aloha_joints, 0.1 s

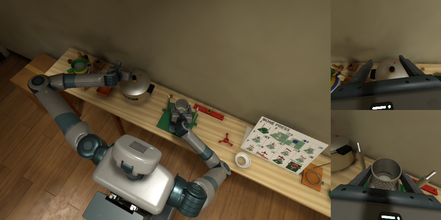R joints 37 23 -63 120 -2 -75 -127, 639 9 179, 82 30 -49, 35 -94 1, 97. L joints 99 74 -104 130 34 -67 -99, 644 425 347, 81 14 -57, 18 -98 0, 100. Torso joints 783. Base. Camera -34 -128 1411, 43 16 -89, 44 -90 5
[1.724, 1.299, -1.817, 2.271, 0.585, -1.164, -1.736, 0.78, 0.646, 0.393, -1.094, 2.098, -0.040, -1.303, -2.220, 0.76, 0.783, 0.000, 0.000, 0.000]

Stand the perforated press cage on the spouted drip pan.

[1.724, 1.299, -1.817, 2.271, 0.585, -1.164, -1.736, 0.78, 0.645, 0.395, -1.093, 2.098, -0.041, -1.301, -2.219, 0.70, 0.783, 0.000, 0.000, 0.000]
